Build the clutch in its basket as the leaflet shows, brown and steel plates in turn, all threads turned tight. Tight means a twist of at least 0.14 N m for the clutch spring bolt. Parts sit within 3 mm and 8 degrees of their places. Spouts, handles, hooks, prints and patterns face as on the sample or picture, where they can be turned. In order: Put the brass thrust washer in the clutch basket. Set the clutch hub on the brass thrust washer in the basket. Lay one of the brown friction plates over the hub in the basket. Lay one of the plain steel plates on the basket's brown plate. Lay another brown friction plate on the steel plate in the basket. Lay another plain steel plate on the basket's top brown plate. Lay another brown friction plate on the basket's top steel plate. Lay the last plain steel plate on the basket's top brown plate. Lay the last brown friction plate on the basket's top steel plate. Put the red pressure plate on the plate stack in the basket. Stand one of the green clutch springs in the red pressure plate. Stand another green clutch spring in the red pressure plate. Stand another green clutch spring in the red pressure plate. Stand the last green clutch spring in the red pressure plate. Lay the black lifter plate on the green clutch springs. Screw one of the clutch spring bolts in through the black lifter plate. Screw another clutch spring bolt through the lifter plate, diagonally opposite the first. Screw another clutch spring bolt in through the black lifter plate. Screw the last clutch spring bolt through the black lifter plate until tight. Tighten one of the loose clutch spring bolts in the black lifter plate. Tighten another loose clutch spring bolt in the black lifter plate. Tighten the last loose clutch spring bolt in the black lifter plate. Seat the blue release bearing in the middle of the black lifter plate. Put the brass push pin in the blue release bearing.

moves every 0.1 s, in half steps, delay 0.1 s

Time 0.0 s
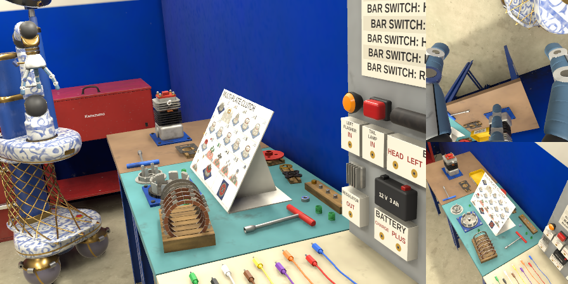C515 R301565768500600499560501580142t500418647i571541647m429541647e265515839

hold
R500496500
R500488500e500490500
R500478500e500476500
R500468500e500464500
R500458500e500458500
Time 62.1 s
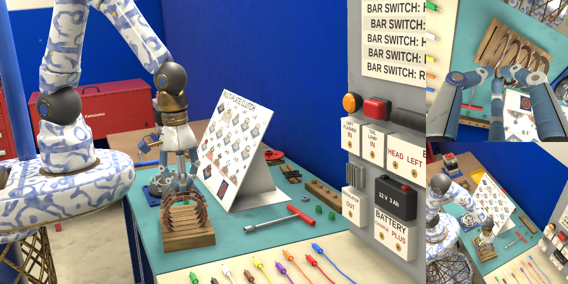C515 R475594515500600500482500598013t500486647i513507646m488507647e426470538

R498530501
R501524502t500502500i498499500m502499500
R500516500t500504498i496498498m505497497
R500512500t500502500i499499500m502499500
Rt500503498i497498498m504498498
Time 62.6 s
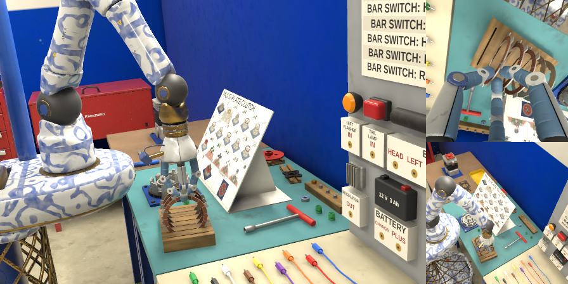C515 R475600515500600500482500598008t500488646i510506646m490506646e431473536

Rt500506498i493496497m507496497
Rt500507496i491495495m509495495
Rt500513493i486491491m515491490
Rt500521487i478486482m523485481
Rt500524483i474484477m526483476
Rt500524484i473484476m527483475
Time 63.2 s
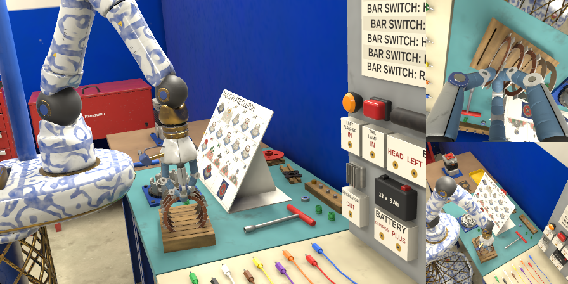C515 R475601515500600500482500598000t500491645i506504644m495504644e431473535

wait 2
R500492500
R500482500
R500464500
R500446500
R500428500
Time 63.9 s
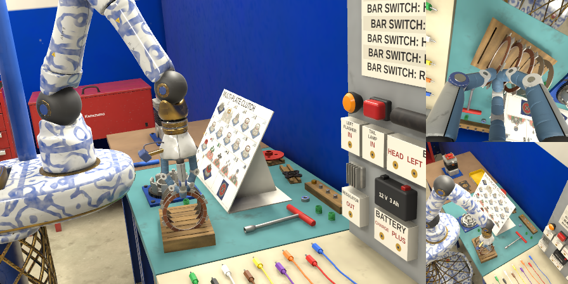C515 R475597515500600500482500598000t500491645i505504643m495504644e428471537

R500414500
R502402499
R500396500
R500400506498500501500
R497416518494500500500
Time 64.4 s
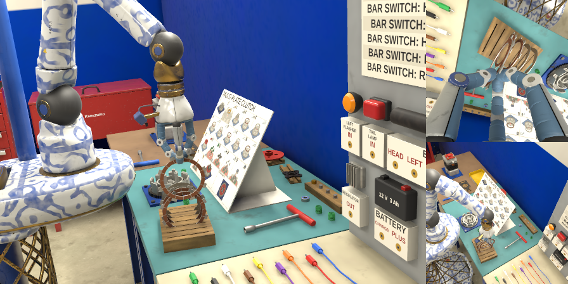C515 R474574515501600499482501598000t500491645i505504643m495504644e414466544

R495446539485502500500
R491474561477504501500
R487504583469504501500
R483524595464506498500
R482534601462506499500
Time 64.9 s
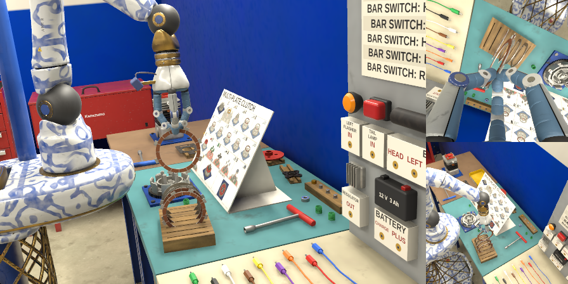C515 R472562527501599483484517597000t500491645i505504643m495504644e402463553

R483536603460506499500
R483538603460508499500
R482538601461508497500
R482538601461508497500
R482538601460508499500
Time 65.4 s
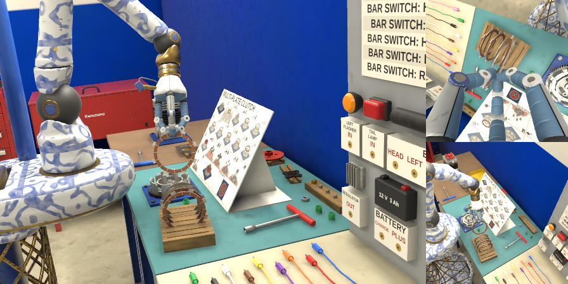C515 R468571552501586449490551586000t500491645i505504643m495504644e412465557

R484538599460508499500
R482538599460506497500
R481538597460506497500
R482540599460508497500
R484540599460508497500
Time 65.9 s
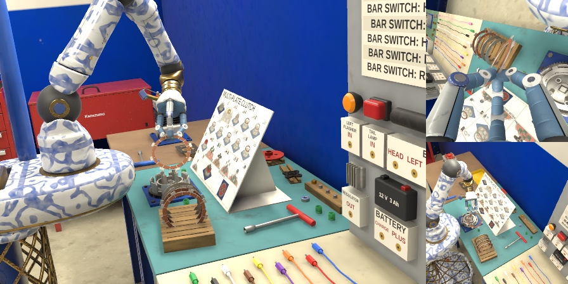C515 R463580578499562422496578562000t500491645i505504643m495504644e443481577

R483540597461506497500e541620615
R484540593462506499500e513618613
R484542586464506498500e479612617
R487548569470504498500e461600606
R491554547479502498500e458586582
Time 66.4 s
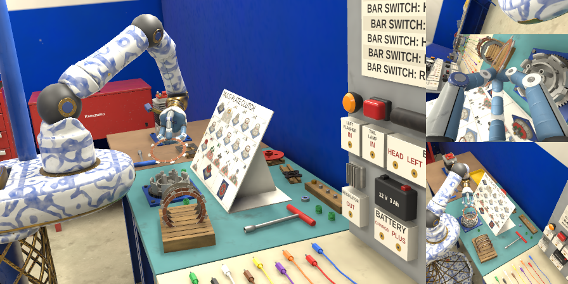C515 R459590603494531405501595531000t500491645i505504643m495504644e450511608

R496560520487502500500e463570559
R499562502e479552534
R500548494e493534517
R502530491
R501514496
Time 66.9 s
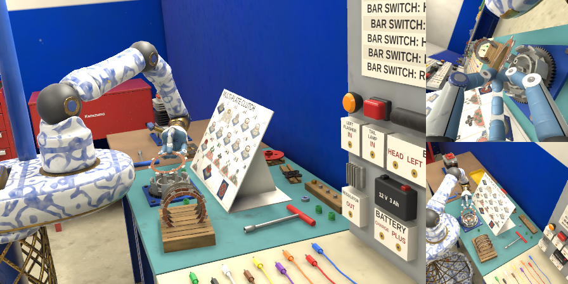C515 R457604609492520402502598520000t500491645i505504643m495504644e443529622

R499506498
hold
hold
R502504499
R501514498499502502500
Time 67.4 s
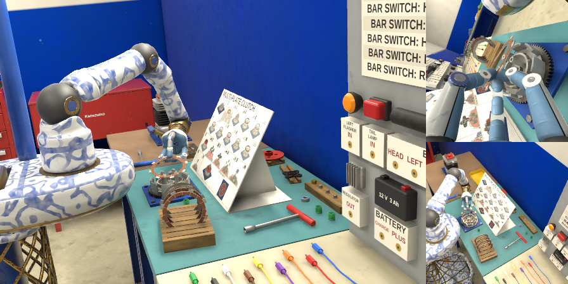C515 R457606608492521403502598521000t500491645i505504643m495504644e443530622

R501524498499504502500
R501530496499504502500
R501528496
R501522498501502502500t500518489i480487484m521487483
R502514499t500506497i493495495m508495495
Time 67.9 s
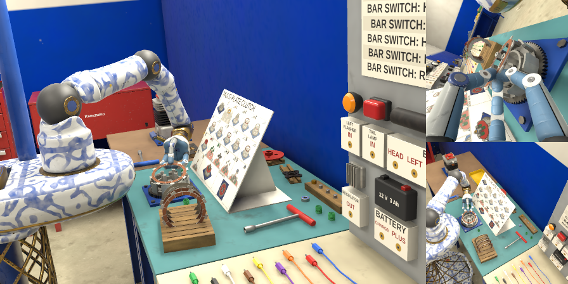C515 R458612607490520403501598520000t500491645i505504643m495504644e444536622

R499510498t500501500i499500500m501500500
Rt500501500i499500500
Rm501500499
R501500498i498499499
hold
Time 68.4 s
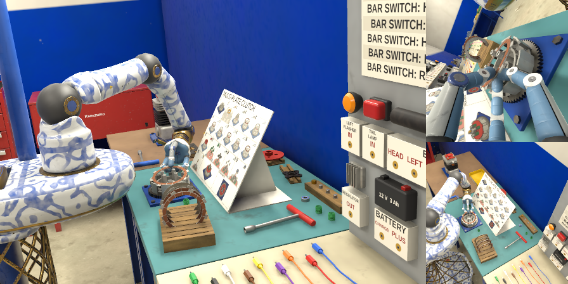C515 R458614608489520403500598520002t500489646i507505644m494504644e444538623

Rt500503498
R500500500
R501500504t500504498
R501500510t500504498
R501498516t500505497
R502498520
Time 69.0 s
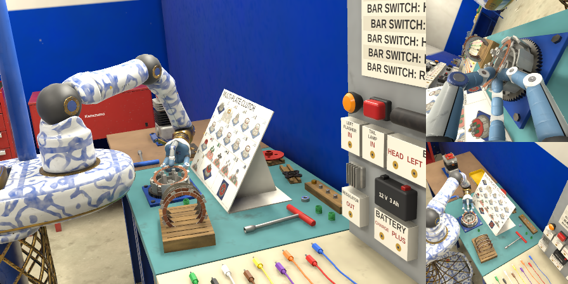C515 R458614609489520403500598520002t500489646i507505644m493505645e444538623

R502498520t500505497m503499499
R500500515t500501500i499499500m501500500
R500500508t500498502i502500501m498500501
Rt500497502i503501501m497501501
Rt500497502i503501501m497501501
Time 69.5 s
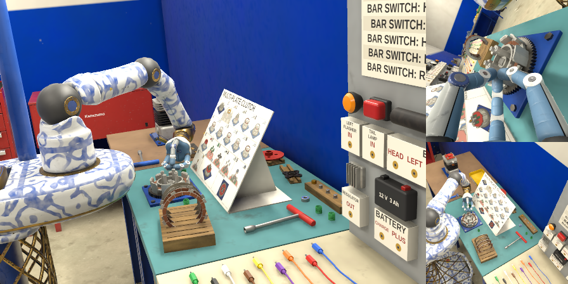C515 R458613613489520403500598520002t500491645i507505645m492505645e443541624

Rt500497501m498501501
hold
R500498500i501500501
R500490500502500499500
R501482498504498499500
R504470486513498500500
R507462469523496501500t500498500i502501500m497501500
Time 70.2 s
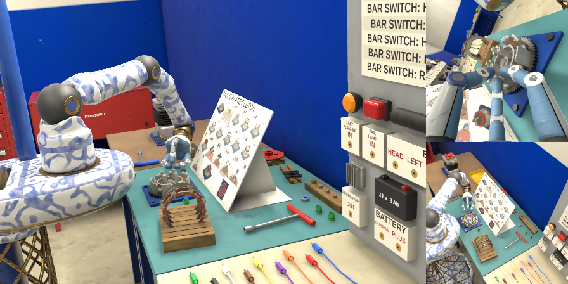C515 R458612613490522403500598522008t500488646i511506647m490506646e443538624

R511458440536494502500
R513460417546494501500
R513460404552494501500
R515462397557492502500
R514464393557492502500
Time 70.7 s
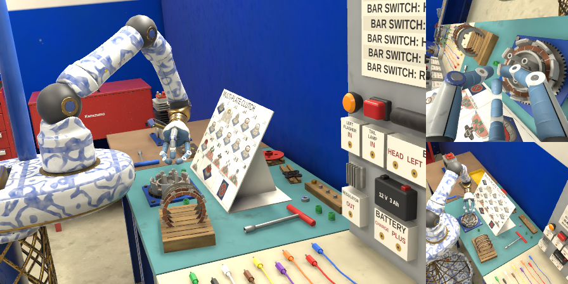C515 R461603596495552415497585552013t500486646i512507647m487507646e446505607

R514464393557492502500
R514464393555492502500
R514464393555492502500
R514466393555492502500
R517466395554492500500
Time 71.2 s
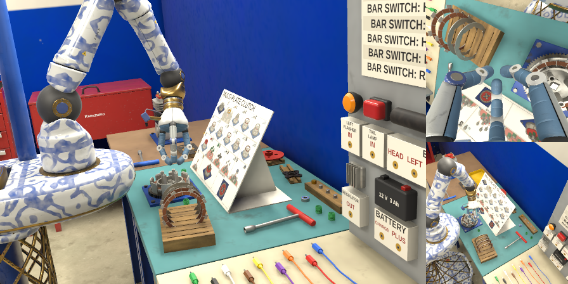C515 R465595570499587450490550586013t500486646i512507647m487507646e433474571

R518470399552492499500
R517478403550492500500
R514494421540492501500
R511510440529494500500
R505518467515496500500
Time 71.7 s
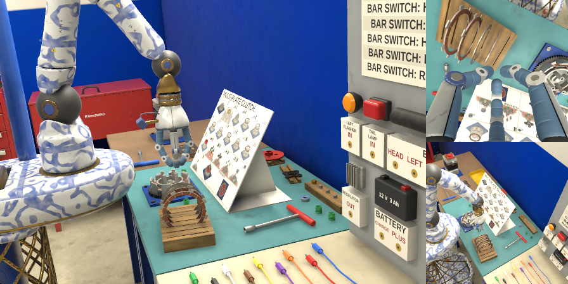C515 R469590546500600493484507598013t500486646i512507647m487507646e417466551

R502516485506498498500
R499510496
hold
hold
hold
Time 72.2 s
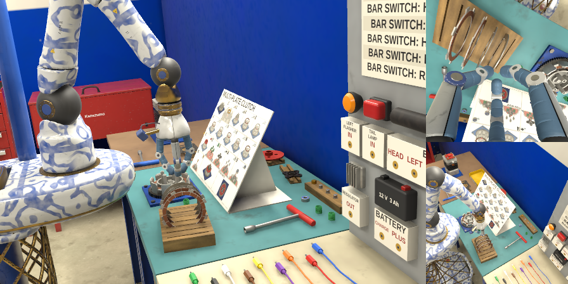C515 R470593541501600500482500598013t500486646i512507647m487507646e420467547

R502506501
R502516501501500502500
R502526501
R500530500
R500530500
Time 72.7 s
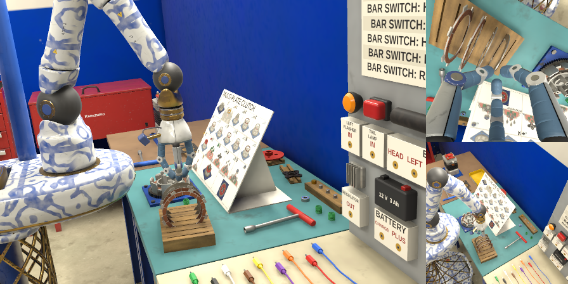C515 R470597542500600500482500598013t500486646i512507647m487507646e423468547

R500526500t500502500i498499500m502499500
R501520502t500502499i496498498m503499498
R500512500t500508496i489494494m510494494
Rt500501500i499499500m501500500
Rt500504498i494497497m505497498
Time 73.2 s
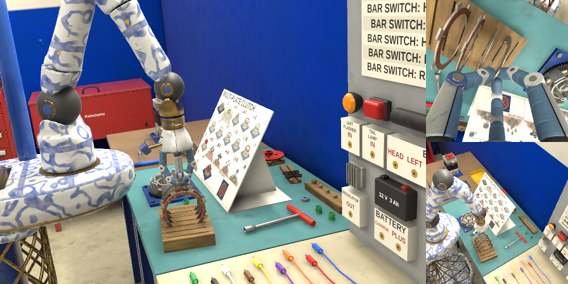C515 R470602542500600500482500598002t500489645i507504644m492504643e429470545

Rt500509495i490493493m510494494
Rt500517490i480488484m520488485
Rt500522485i474484476m526485477
Rt500522486
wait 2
R500492500t500521486
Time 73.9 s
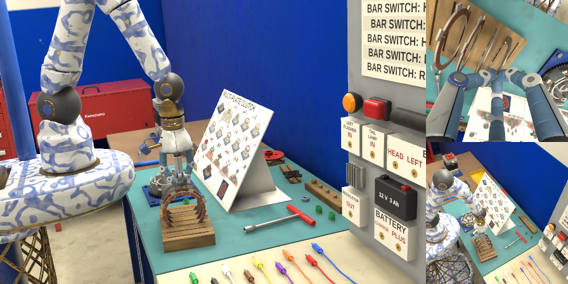C515 R470602542500600500482500598000t500492644i505503643m495503643e429470545

R501482502
R501464502
R500446500
R500428500
R502414499
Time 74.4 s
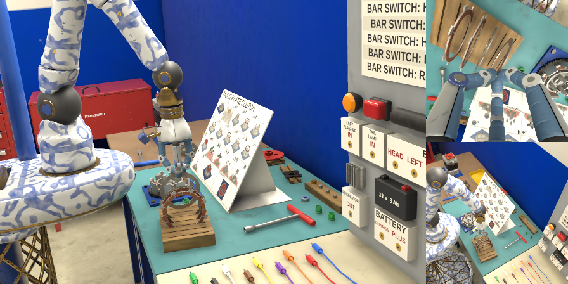C515 R470594542500600500482500598000t500492644i505503643m495503643e422468547

R501408504498500501500
R499414511494502502500
R497438526486502502500
R496466541479502500500
R490496557471504500500
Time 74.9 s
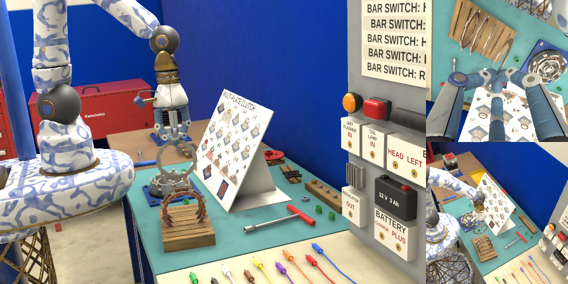C515 R470574545500600493483507598000t500492644i505503643m495503643e405464553

R487518569465506500500
R487532575460506499500
R487534575460506499500
R487534575460506497500
R489534574460506497500
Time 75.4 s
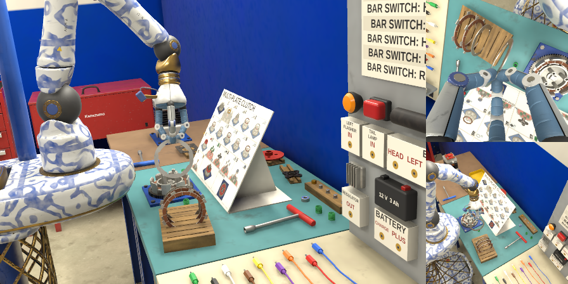C515 R466579562500592460488539591000t500492644i505503643m495503643e413465557

R489534574460508497500
R486536573460508497500
R486536573460506497500
R486536573460506497500
R488534572460506497500
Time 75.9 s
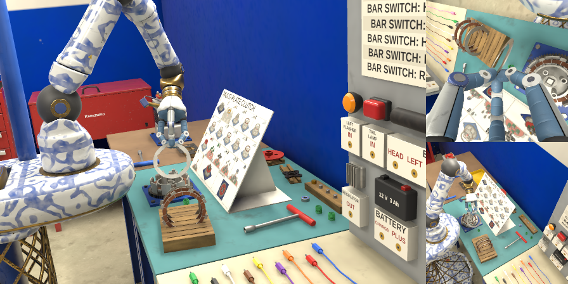C515 R463587581499571430494570571000t500492644i505503643m495503643e440478575

R488536570460506497500
R486536571460506497500
R488536570460506497500
R487536569462506499500
R487538562464506498500
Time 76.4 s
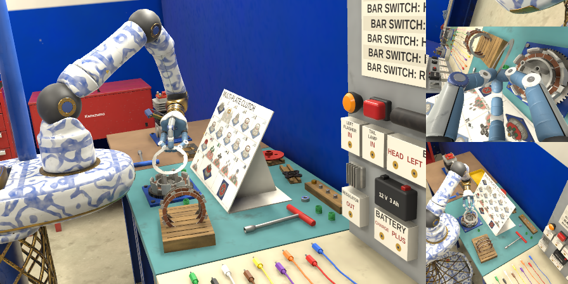C515 R460596599495542409499591542000t500492644i505503643m495503643e450505603

R491542547468504499500e478604573
R494544529477502499500e470586561
R495534512487500498500e476554538
R498524501494500500500e485528519
hold
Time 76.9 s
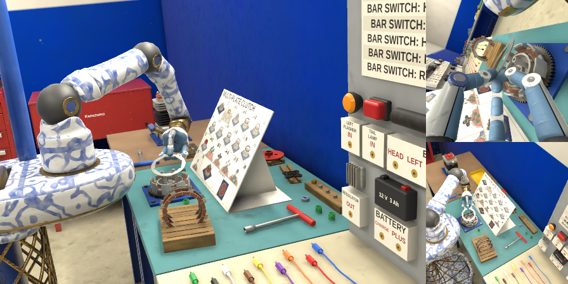C515 R458605608492521403502598521000t500492644i505503643m495503643e446529620

hold
hold
R499504498
R499512496499500498500
R500522494498500499500
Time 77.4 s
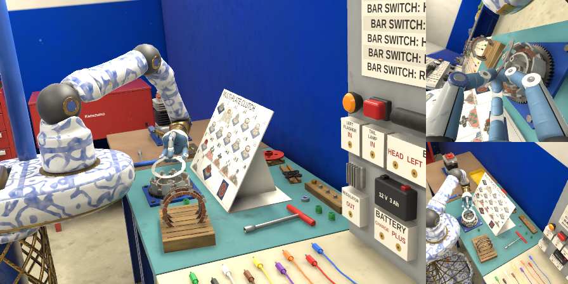C515 R458606608492521403501598521000t500492644i505503643m495503643e445531621

R500526494
R500528494498502501500
R501524496
R499518498
R500512500
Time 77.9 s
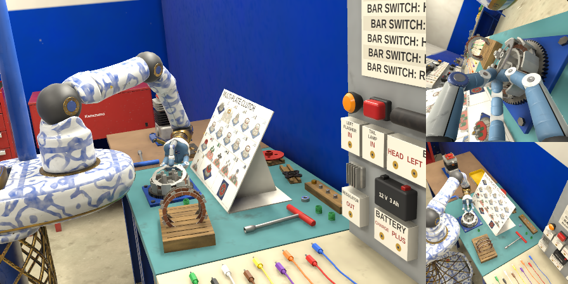C515 R458613607491519402502598519000t500492644i505503643m495503643e446537622

R501508502
R501502504t500519487i477486480m523487481
Rt500515492i482490487m517490488
Rt500511494i486492491m513492491
Rt500509495i489493493m511494493
